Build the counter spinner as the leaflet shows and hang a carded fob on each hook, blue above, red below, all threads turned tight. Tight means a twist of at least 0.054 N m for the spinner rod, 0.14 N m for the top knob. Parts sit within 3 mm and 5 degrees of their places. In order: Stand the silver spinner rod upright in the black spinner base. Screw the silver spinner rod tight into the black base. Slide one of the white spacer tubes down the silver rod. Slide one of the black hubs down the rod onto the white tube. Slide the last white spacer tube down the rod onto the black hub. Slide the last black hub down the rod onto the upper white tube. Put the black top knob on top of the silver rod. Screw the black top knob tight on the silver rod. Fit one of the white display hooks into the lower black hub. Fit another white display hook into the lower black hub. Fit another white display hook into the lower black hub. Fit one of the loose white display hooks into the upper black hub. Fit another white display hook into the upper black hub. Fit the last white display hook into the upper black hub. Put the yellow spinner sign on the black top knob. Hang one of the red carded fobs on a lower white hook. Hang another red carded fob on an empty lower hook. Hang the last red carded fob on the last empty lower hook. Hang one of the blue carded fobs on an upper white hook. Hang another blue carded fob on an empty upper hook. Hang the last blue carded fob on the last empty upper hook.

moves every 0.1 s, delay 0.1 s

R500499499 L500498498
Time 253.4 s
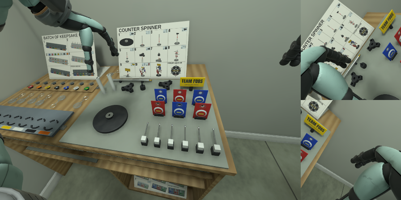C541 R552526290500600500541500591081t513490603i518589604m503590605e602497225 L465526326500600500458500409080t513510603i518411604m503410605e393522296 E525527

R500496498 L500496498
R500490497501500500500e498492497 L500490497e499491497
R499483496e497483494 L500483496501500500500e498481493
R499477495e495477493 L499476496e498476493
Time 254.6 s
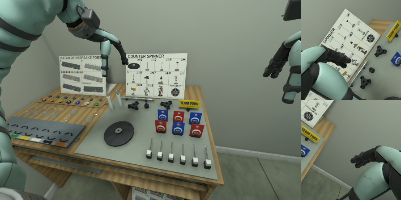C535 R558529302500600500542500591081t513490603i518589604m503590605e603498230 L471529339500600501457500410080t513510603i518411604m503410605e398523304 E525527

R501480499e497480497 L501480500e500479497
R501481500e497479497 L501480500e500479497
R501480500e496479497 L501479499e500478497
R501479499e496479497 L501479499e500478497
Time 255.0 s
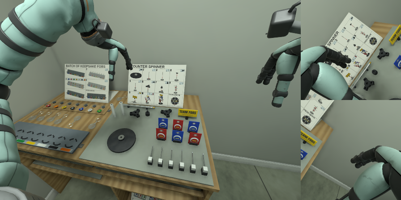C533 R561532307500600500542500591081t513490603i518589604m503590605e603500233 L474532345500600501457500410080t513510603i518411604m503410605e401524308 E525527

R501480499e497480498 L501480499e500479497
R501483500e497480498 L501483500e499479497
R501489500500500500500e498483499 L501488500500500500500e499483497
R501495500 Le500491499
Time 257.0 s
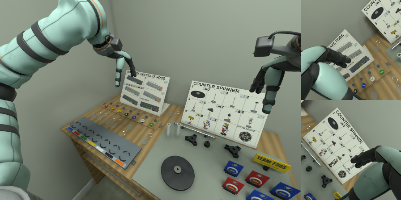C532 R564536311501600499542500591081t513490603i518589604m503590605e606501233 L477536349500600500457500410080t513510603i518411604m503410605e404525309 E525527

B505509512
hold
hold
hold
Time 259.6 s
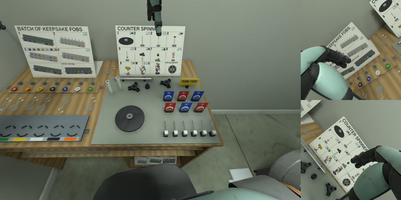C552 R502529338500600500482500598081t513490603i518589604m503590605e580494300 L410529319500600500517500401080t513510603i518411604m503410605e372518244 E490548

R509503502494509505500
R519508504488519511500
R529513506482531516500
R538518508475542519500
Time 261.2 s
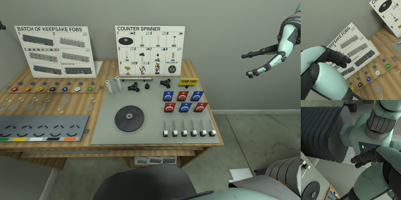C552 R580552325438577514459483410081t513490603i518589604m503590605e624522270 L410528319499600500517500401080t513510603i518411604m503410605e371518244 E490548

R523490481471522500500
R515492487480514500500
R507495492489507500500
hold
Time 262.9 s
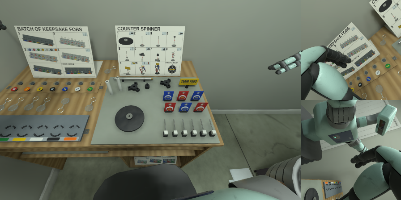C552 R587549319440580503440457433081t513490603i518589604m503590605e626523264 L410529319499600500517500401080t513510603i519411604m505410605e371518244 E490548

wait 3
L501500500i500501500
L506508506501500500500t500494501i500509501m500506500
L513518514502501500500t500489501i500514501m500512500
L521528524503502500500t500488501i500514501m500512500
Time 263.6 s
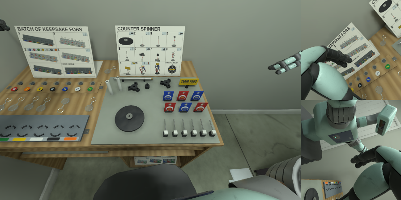C552 R587549319440580503440457433081t513490603i518589604m503590605e626523264 L411531321499600501517501401079t513507604i520417605m505414605e372520247 E490548

L527535530504502501500t500488500i500512500m500512500
L529539533505502501500t500489500i500511500m500512500
L530540533505502500500t500488500i500510500m500512500
L530541533505503500500t500488500i500512500m500512500
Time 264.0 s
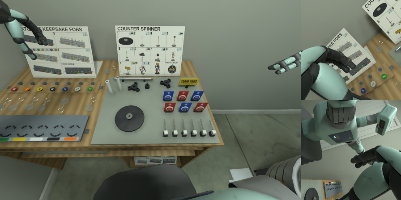C552 R587549319440580503440457433081t513490603i518589604m503590605e626523263 L423547335498600506514507401049t513493605i520433606m505429605e375528262 E490548

L530540533505503500500t500489500i500506500m500512500
L529540533505502500500t500490500i500506500m500505500
L529540533505502500500t500497500i500504500m500505500
L530540534505502500500t500496500m500503500
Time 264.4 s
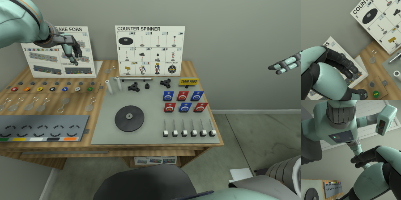C552 R587549319440580503440457433081t513490603i518589604m503590605e626523263 L437565351498599512511512401026t513480605i520442606m505441605e384540277 E490548

L530541534506502500500t500492498i500505499m500506499
L529541533506503501500t500498500i500500499m500501500
L529540533506503501500i500499500
L529540533506502500500
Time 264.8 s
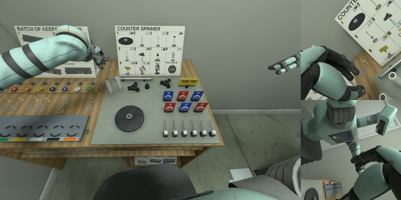C552 R587549318440580503440457433081t513490603i518589604m503590605e626523263 L450584366498598519507519402018t513476604i520445605m505445605e396553288 E490548

L528540533505502500500
L528539532505502500500
L527537531506502500500
L524534528505502500500
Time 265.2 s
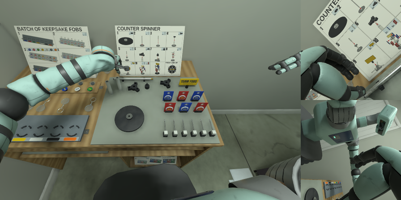C552 R587549318440580503440457433081t513490603i518589604m503590605e626523263 L463601381499597524504524403021t513478605i520444605m505444605e413564295 E490548

L521529525505502500500
L517523520504502500500
L513517514503501500500
L506509507
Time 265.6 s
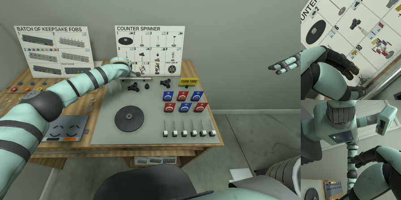C552 R587549318440580503440457433081t513490603i518589604m503590605e625522263 L472614392499596529501529404021t513478605i520444605m505444605e429568297 E490548

hold
L499498499
hold
L499500499
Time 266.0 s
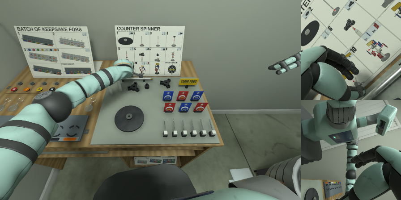C552 R587549318440580503440457433081t513490603i518589604m503590605e626522263 L473616393499595530501530405021t513478605i520444605m505444605e430569298 E490548

L498507501501500500500
L498515503501501499500
L499520504
L498520503
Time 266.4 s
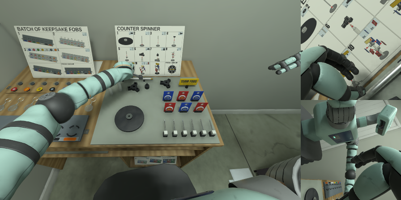C552 R587549318440580503440457433081t513490603i518589604m503590605e626523263 L473621395500595531501531405021t513478605i520444605m505444605e434571297 E490548

L499517501
L499514499501500500500
L499507498
L499501498
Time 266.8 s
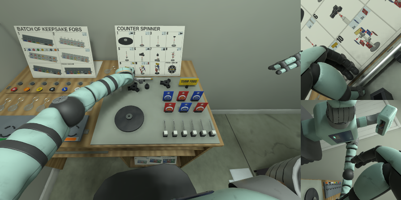C552 R587549318440580503440457433081t513490603i518589604m503590605e625523263 L473629396500595531501531405021t513478605i520444605m505444605e439574296 E490548

hold
hold
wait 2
L499497497
L498496496
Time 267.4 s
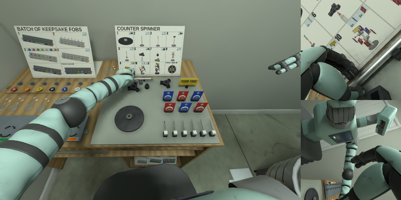C552 R587549318440580503440457433081t513490603i518589604m503590605e625523263 L473629396500595531501531405021t513478605i520444605m505444605e439574296 E490548

hold
hold
hold
L501499499
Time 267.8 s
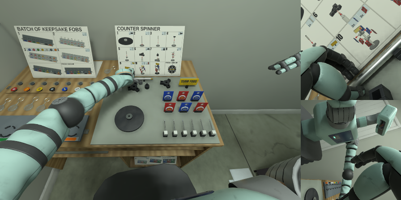C552 R587549318440580503440457433081t513490603i518589604m503590605e626523263 L472629396500595531501531405021t513478605i520444605m505444605e438574296 E490548

L502500499499500500500
hold
hold
hold
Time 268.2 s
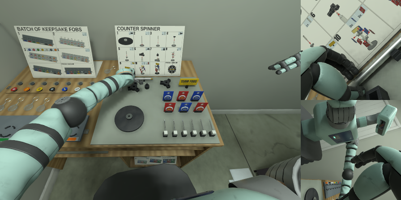C552 R587549318440580503440457433081t513490603i518589604m503590605e625523263 L473629396500595530501530405021t513478605i520444605m505444605e440574296 E490548

L498498498t500497500i500503500m500503500
L498498498501499500500t500494500i500505500m500505500
Li500506500m500505500
Lt500495500i500506500m500505500
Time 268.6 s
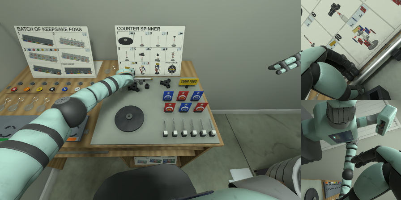C552 R587549318440580503440457433081t513490603i518589604m503590605e626523263 L473629396500595531501531405013t513473605i520448606m505448605e440574296 E490548

Lt500495500i500506500m500505500
Lt500500499i500506500m500505500
Lt500497499i500502499m500501499
Lt501489497i499505498m500504498
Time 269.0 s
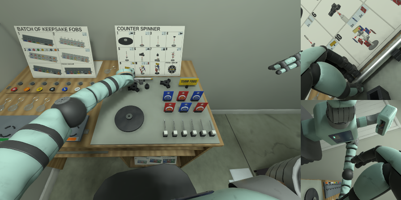C552 R587549318440580503440457433081t513490603i518589604m503590605e625523263 L473629396500595531501531405009t513473605i520452606m505451606e439574296 E490548

Lt502481493i498507496m500506496
Lt502477491i498510496m499509496
hold
L499496498t502480492i498511496m499509496
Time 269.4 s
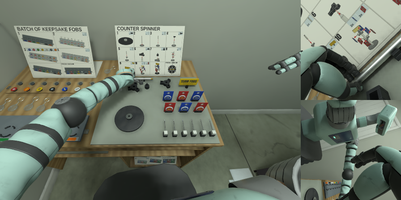C552 R587549318440580503440457433081t513490603i518589604m503590605e625523263 L473629396500595531501531405006t513470604i520451605m505451605e440574296 E490548

L499488498
L499479497e488489504
L499468493500501497500
L498458488500501493500
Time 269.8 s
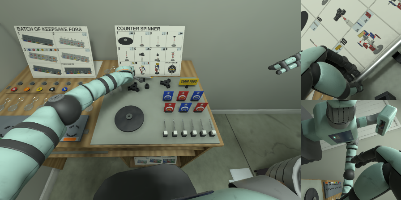C552 R587549318440580503440457433081t513490603i518589604m503590605e625522263 L473621395501595531501531405006t512471604i520452605m505451605e432570297 E490548

L497450484499502490500
L498444481499503488500
L498443475499503485500e461483493
L498448470499504481500e459486488
